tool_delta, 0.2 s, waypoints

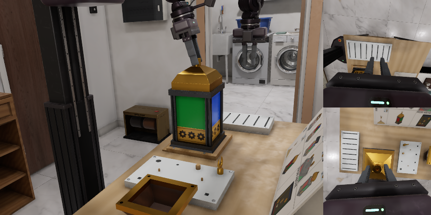R 97 124 872, 25 96 -9, -32 -1 -95, 40. L 310 169 1054, 0 100 0, 88 0 -47, 18. Base. Camera 376, -2 29 96, 100 6 0

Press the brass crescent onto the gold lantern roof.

R505503485500499499500 L500500500500500500500 B500500500
